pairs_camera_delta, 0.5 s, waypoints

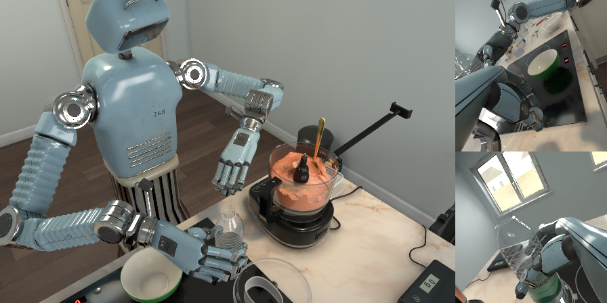R 4 193 740, 71 -3 71, 65 41 -64, 58, tips 16 48 128, 25 122 127, 7 123 128, -11 123 122, -28 118 106. L 3 89 975, 0 80 60, 45 -54 72, 23, tips 16 -71 128, 25 -110 127, 6 -111 127, -11 -106 122, -28 -109 106. Camera 1712, 0 -80 -60

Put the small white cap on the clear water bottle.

R: position x=+1 y=+1 z=+0 rotation rx=-0.1 ry=+0.0 rz=+0.0 grip=-14 thumb thumb_x=+0 thumb_y=+11 thumb_z=+0 index index_x=+0 index_y=-11 index_z=-1 middle middle_x=+0 middle_y=-7 middle_z=-1 ring ring_x=+0 ring_y=-1 ring_z=+0 little little_x=+0 little_y=+0 little_z=+0 | L: position x=+1 y=-64 z=-93 rotation rx=-0.2 ry=-11.8 rz=-8.6 grip=-15 thumb thumb_x=+1 thumb_y=-7 thumb_z=-2 index index_x=-1 index_y=+4 index_z=-1 middle middle_x=+0 middle_y=+4 middle_z=+0 ring ring_x=+0 ring_y=+0 ring_z=+0 little little_x=+0 little_y=+0 little_z=+0
